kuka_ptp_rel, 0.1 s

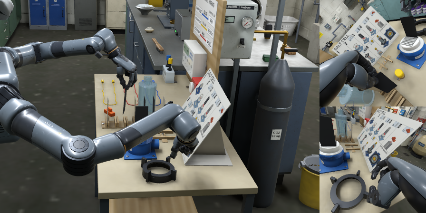R joints 45 63 -31 83 101 -69 -10, 640 -275 962, -21 30 -93, 82 57 0, 7, tips 17 30 107, 25 62 109, 6 44 75, -13 40 67. L joints 50 68 -34 117 71 -73 22, 594 176 1058, 3 3 -100, -84 54 -1, 0, tips 17 -40 123, 24 -53 125, 6 -52 124, -13 -40 59. Torso joints 631. Camera 24 -1535 1744, 36 84 -39, 93 -37 6

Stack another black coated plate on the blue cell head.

R: PTP_REL {A1 0.03, A2 -0.03, A3 -0.02, A4 -0.05, A5 -0.01, A6 -0.02, A7 -0.01}
R: GRIP(6.9)
L: PTP_REL {A1 1.16, A2 -0.26, A3 -0.19, A4 0.51, A5 3.11, A6 0.56, A7 -4.70}
